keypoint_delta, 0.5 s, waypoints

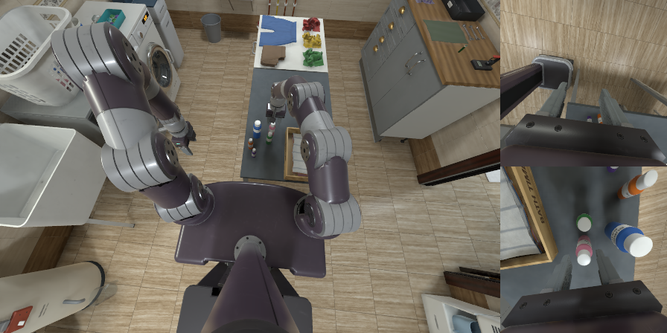R 129 769 556, 1 100 -1, -100 1 9, 46. L -264 660 353, 0 100 0, 10 0 99, 60. Base. Camera 1712, 0 93 36, 100 0 0

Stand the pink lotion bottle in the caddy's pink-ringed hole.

R500513500 L500500500 B500500500
